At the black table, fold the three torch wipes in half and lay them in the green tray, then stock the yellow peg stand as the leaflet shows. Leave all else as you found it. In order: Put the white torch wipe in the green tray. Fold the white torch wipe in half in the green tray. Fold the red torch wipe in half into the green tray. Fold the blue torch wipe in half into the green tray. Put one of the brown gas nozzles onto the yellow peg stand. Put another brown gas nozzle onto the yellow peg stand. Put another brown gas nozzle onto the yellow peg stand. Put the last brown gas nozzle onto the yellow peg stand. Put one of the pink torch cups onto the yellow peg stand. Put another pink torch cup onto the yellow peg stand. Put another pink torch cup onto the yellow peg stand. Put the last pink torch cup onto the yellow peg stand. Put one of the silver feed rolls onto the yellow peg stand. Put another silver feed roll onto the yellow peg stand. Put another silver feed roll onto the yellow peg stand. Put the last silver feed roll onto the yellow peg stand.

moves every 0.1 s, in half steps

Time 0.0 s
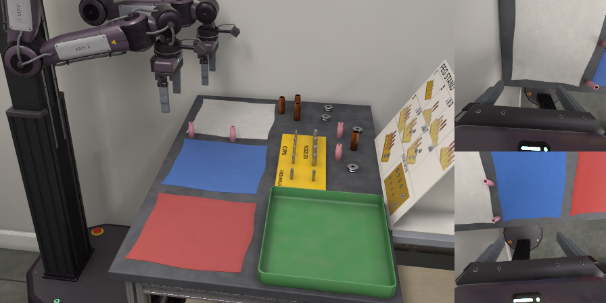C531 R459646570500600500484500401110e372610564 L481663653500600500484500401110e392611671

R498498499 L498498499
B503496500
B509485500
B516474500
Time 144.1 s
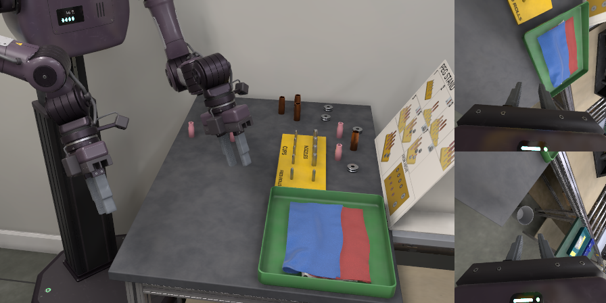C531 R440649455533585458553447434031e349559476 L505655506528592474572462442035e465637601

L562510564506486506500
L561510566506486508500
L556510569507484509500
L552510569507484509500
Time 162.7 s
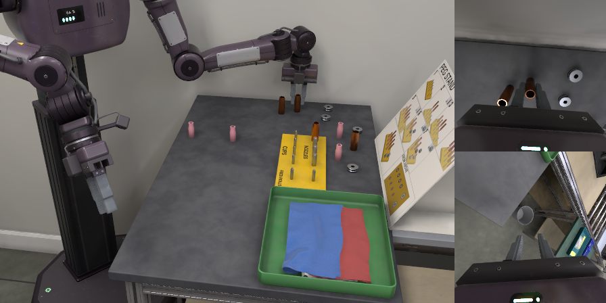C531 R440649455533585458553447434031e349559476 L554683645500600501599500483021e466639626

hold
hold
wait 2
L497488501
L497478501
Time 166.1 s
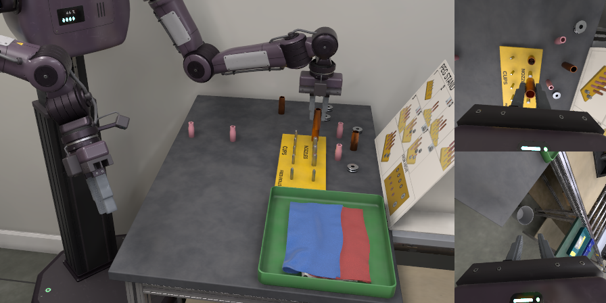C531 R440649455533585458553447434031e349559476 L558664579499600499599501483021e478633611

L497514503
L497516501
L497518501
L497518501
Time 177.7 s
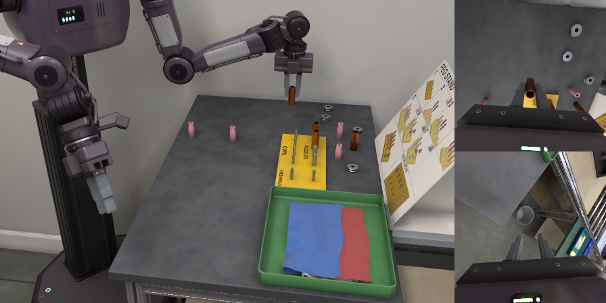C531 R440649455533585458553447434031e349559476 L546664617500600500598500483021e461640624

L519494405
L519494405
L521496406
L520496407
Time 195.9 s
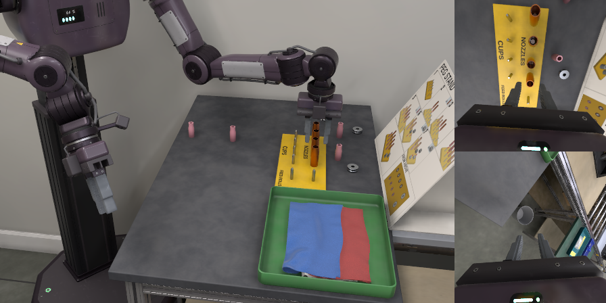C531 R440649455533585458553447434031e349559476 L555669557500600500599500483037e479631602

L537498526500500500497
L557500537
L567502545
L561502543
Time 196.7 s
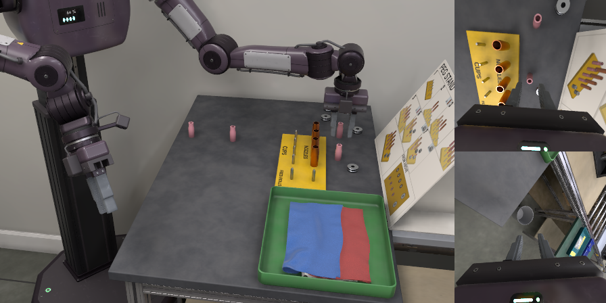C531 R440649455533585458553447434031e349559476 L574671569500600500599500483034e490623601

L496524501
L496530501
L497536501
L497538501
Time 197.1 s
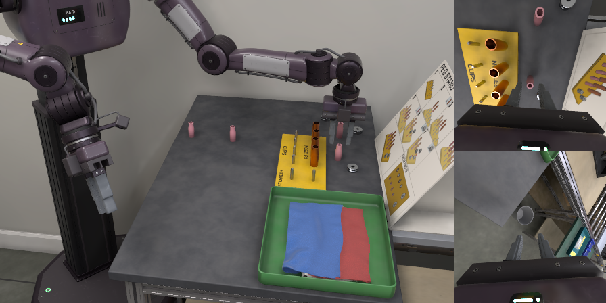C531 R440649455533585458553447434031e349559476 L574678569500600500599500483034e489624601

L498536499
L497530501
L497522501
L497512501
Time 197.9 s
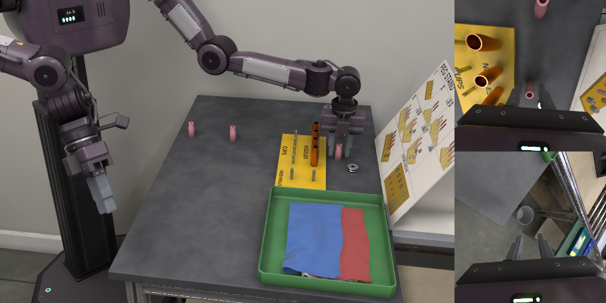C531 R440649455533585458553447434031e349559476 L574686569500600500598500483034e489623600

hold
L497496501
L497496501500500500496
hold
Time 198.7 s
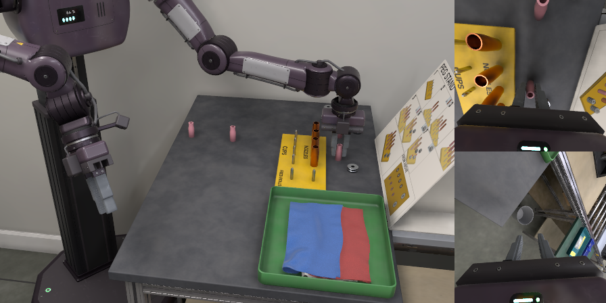C531 R440649455533585458553447434031e349559476 L574686569500600500598500483018e489623600

L497496501500500500496
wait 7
L495488502
L495476502
L497466501
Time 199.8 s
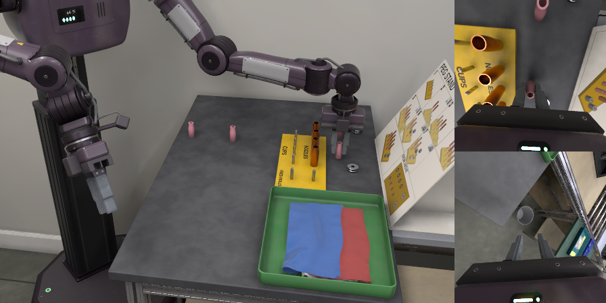C531 R440649455533585458553447434031e349559476 L574684569500600500599500483018e489624601

L500460500
L498456499
L497456501
L497460501
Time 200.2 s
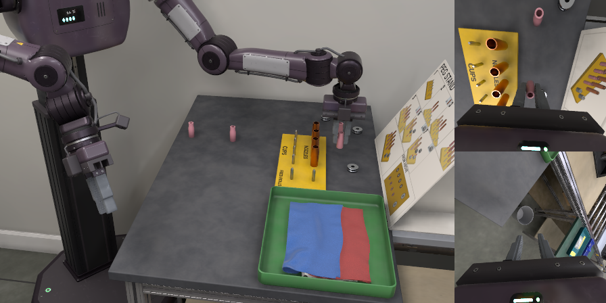C531 R440649455533585458553447434031e349559476 L574675569500600500598500483018e489624601

L497464501
L497470501
L497476503
L488484509
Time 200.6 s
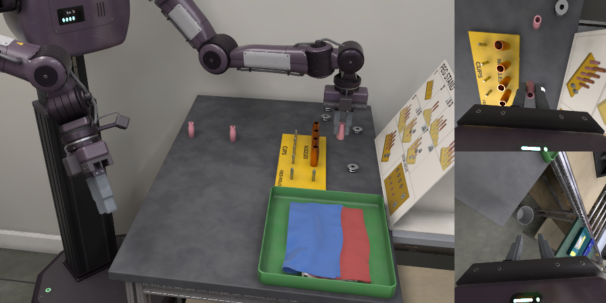C531 R440649455533585458553447434031e349559476 L574669569500600500598500483018e490623602

L479488518
L458490534
L439490553
L426492565e437548541
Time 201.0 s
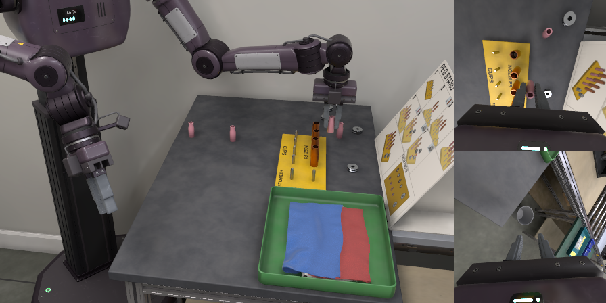C531 R440649455533585458553447434031e349559476 L566667576500600500598500483018e483630608

L420492569e432544542
L423496566
L433496557
L452498540
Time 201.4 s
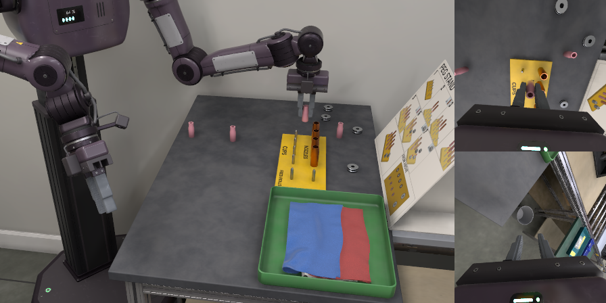C531 R440649455533585458553447434031e349559476 L550665590501600500598499483018e468638617

L472500524
L487502512
L494506504
L497510501
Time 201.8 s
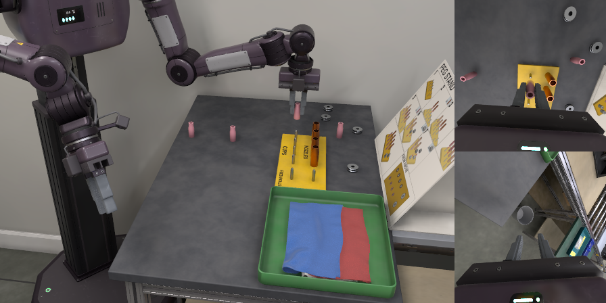C531 R440649455533585458553447434031e349559476 L546666593500600500599500483018e464640619

L499514502
L499518502
L497520501
L497520501
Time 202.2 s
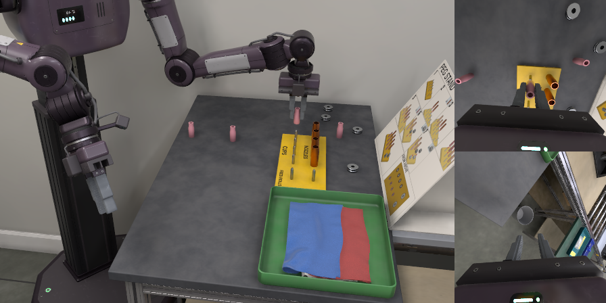C531 R440649455533585458553447434031e349559476 L546670593500600500598500483018e463640619

L498520499
L498518499
L497514501
hold
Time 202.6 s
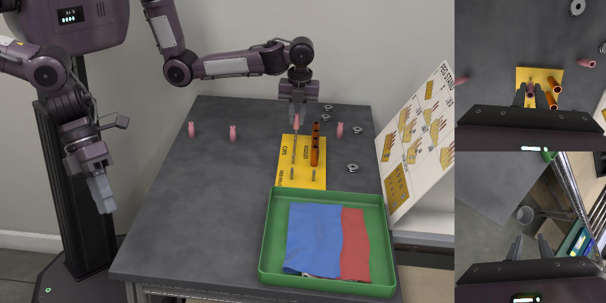C531 R440649455533585458553447434031e349559476 L546675593500600500598500483018e462640619

hold
L500498500
hold
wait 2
L498500499
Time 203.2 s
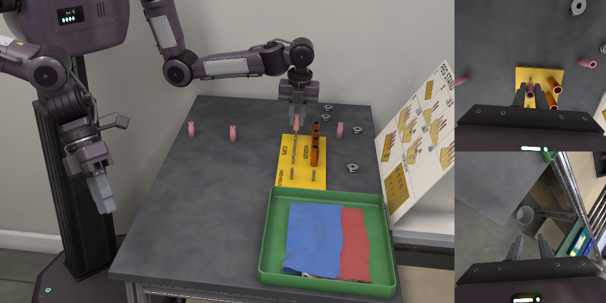C531 R440649455533585458553447434031e349559476 L546675593500600500598500483018e462640618

L498504499
L499508502
L499508502
L497508501
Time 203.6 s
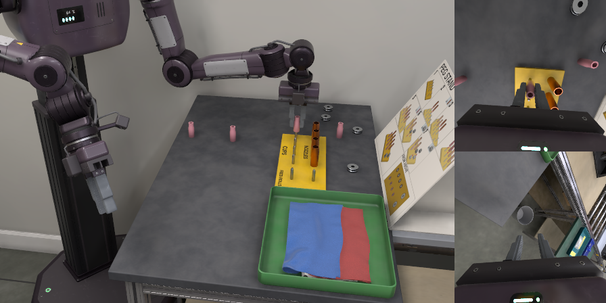C531 R440649455533585458553447434031e349559476 L547677593500600500598500483018e462640618

L497510501
L497510501
L497508501
L499508502
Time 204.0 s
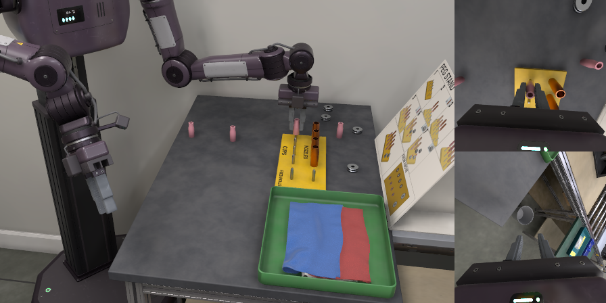C531 R440649455533585458553447434031e349559476 L546679593500600500599500483018e461640618

L499508502
L498508499
L497508501
L497508501
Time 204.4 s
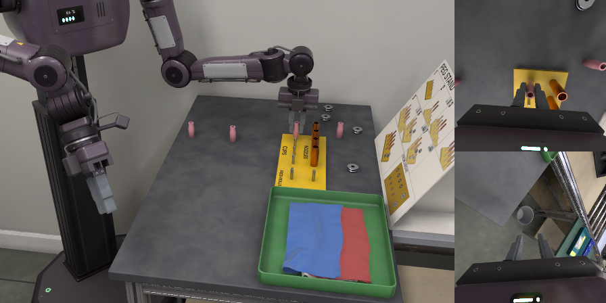C531 R440649455533585458553447434031e349559476 L546681593500600500599500483018e461641618

L499508502
L499508502
L498504499
hold
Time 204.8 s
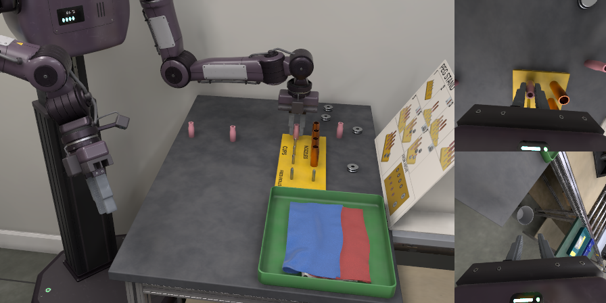C531 R440649455533585458553447434031e349559476 L547683593500600500599500483018e461641618

L497498501
hold
L497498501498500499515
hold
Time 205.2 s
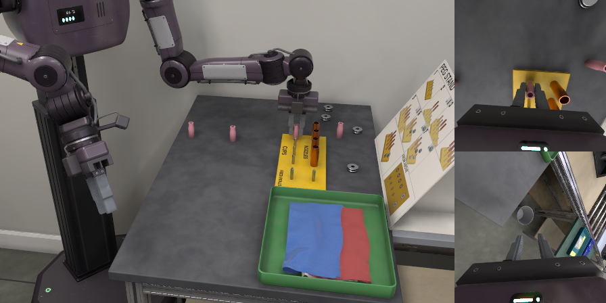C531 R440649455533585458553447434031e349559476 L546683593500600500599500483018e460641618

hold
L499498502
hold
hold
hold
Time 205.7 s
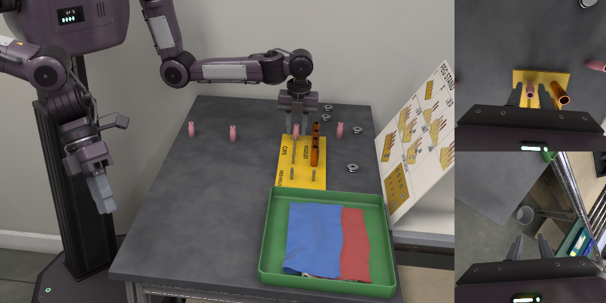C531 R440649455533585458553447434031e349559476 L546683593500600500599500483033e460641617

L497490501
L497480501
L497468501
L500458500
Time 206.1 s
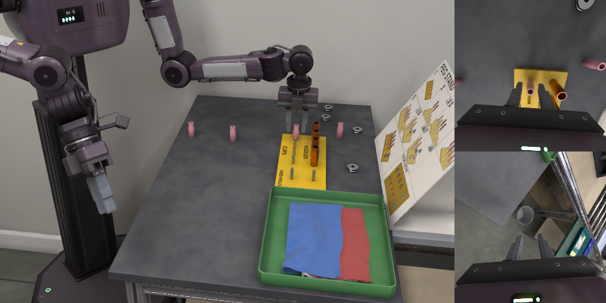C531 R440649455533585458553447434031e349559476 L546679593500600500599500483033e461641618

L500452500
L497454501
L497464501
L497476501
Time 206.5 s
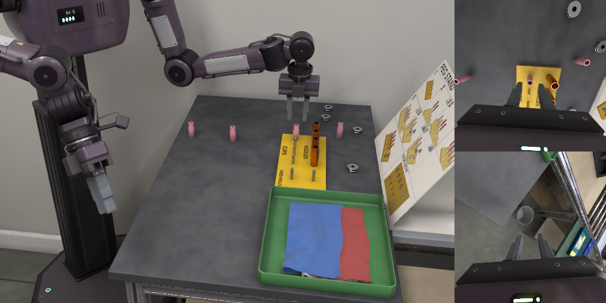C531 R440649455533585458553447434031e349559476 L546670593500600499599500483033e463640619

L497488501
hold
L499498502
hold
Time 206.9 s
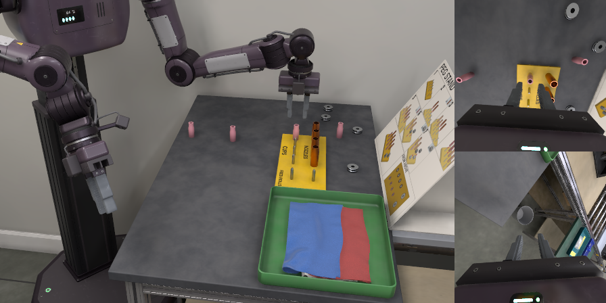C531 R440649455533585458553447434031e349559476 L546669593500600500599500483033e464640619

hold
hold
L497500501
L498500499
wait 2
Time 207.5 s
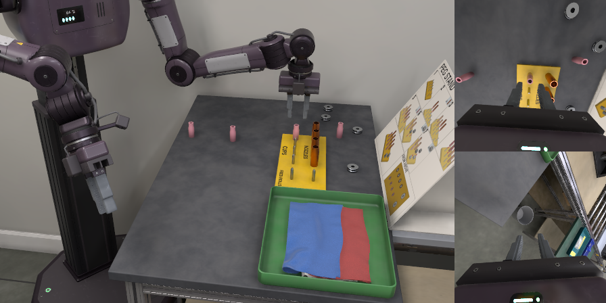C531 R440649455533585458553447434031e349559476 L547669592500600500599500483033e464640619

hold
L519498507
L542498513
L565500519
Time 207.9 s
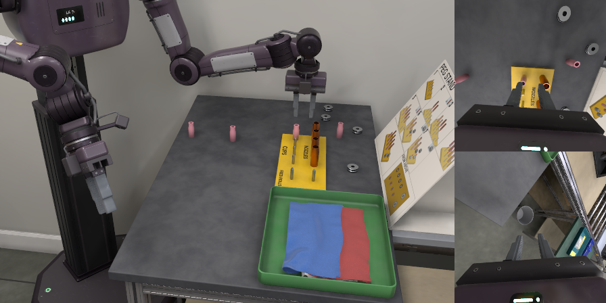C531 R440649455533585458553447434031e349559476 L553669594500600500598500483033e467639618

L579500522
L586500522
L583500523
L573500522
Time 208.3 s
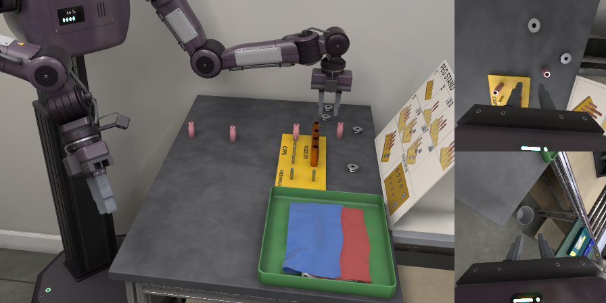C531 R440649455533585458553447434031e349559476 L572669599499600500599500483033e482631615

L562500518
L542500513
L525500507
L510506501
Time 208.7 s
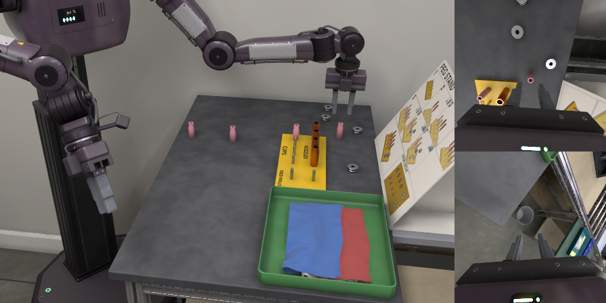C531 R440649455533585458553447434031e349559476 L581670601500600499599500483033e491625613

L501510503
L497518501
L496526501
L496532499
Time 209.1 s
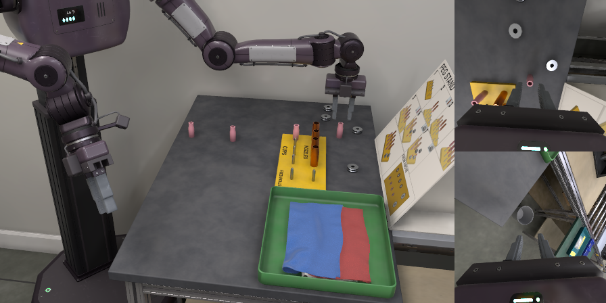C531 R440649455533585458553447434031e349559476 L581675601500600500598500483033e491625613

L498534499
L497536501
L496536501
L496530501
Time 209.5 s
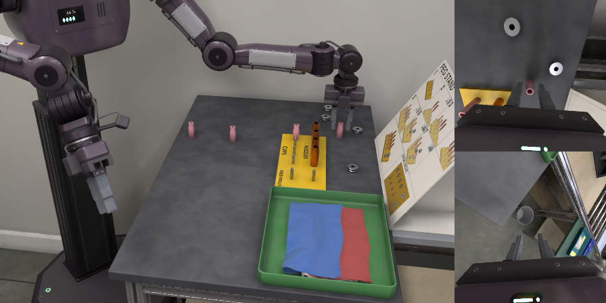C531 R440649455533585458553447434031e349559476 L581684601500600500599500483033e490625613

L498520499
L498510499
hold
hold
L496496501500500500496
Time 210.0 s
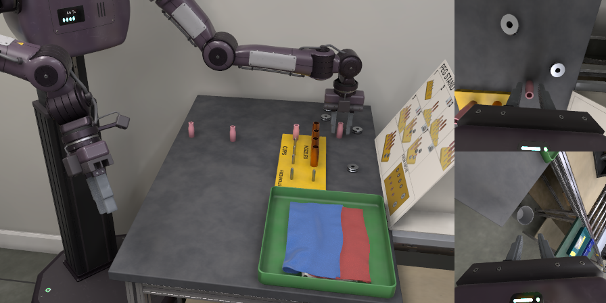C531 R440649455533585458553447434031e349559476 L581686601500600500599500483033e491625612

hold
hold
hold
L497498501500500500496
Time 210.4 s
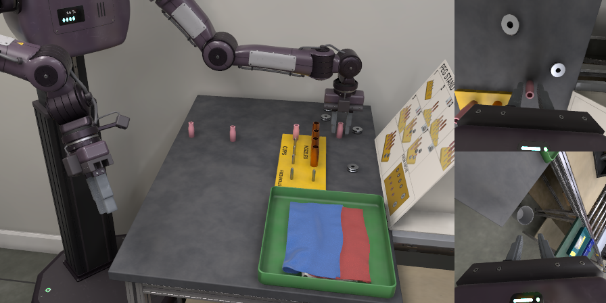C531 R440649455533585458553447434031e349559476 L581686601500600500599500483025e491625612

hold
L497496501500500500496
hold
L498496499500500500496
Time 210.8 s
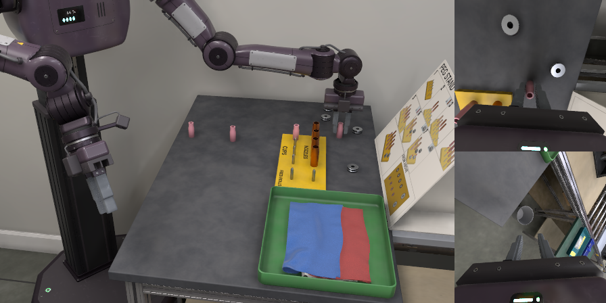C531 R440649455533585458553447434031e349559476 L581686601500600500599500483017e491625612

hold
L497498501501500498496
hold
hold
